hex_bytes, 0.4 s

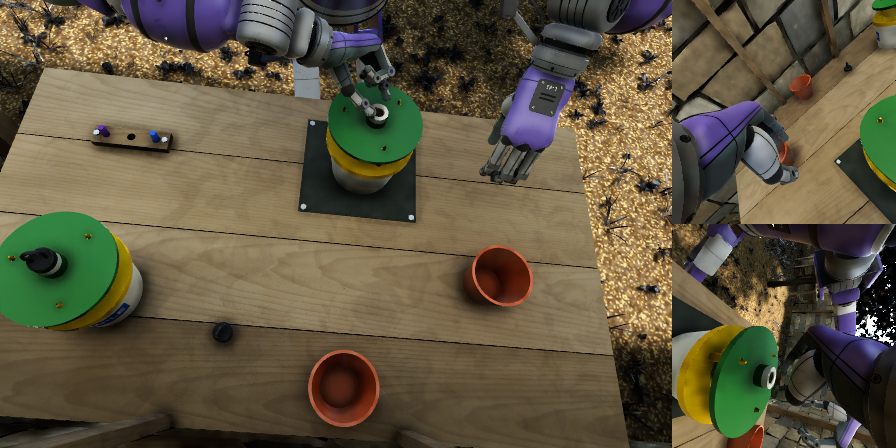R 117 536 428, 59 66 -46, 59 3 81, 16, tips 15 25 124, 15 67 125, 7 44 69, -10 41 63. L 284 511 322, 0 100 0, 26 0 97, 44, tips 15 -17 124, 21 -76 125, 4 -76 125, -12 -77 122. Base. Camera 751, 8 93 36, 100 -9 0

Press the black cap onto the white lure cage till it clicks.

68D7F26B7800800800D368008008008008008007F87FA82A8007FC80D8008008008008008008AF800800800800800800800800800800800800800800800
